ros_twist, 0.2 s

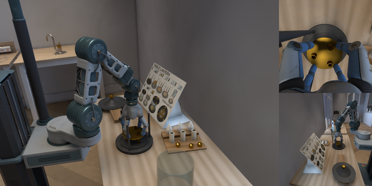R 401 55 81, 0 0 -100, 78 -63 0, 93, tips 0 -60 158, 56 0 157, 0 53 157, -56 0 158. Base. Camera 307 -974 785, 12 90 -43, 99 -15 -5

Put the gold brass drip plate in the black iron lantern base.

twist: {linear: {x: 0.000, y: -0.003, z: -0.093}, angular: {x: 0.00, y: 0.00, z: 0.00}}
gripper: {position: 0.078}
thumb: {thumb_x: 0.000, thumb_y: 0.000, thumb_z: 0.000}
index: {index_x: 0.000, index_y: 0.000, index_z: 0.000}
middle: {middle_x: 0.000, middle_y: 0.000, middle_z: 0.000}
ring: {ring_x: 0.000, ring_y: 0.000, ring_z: 0.000}
cmd_vel: {linear: {x: 0.000, y: 0.000}, angular: {z: 0.00}}
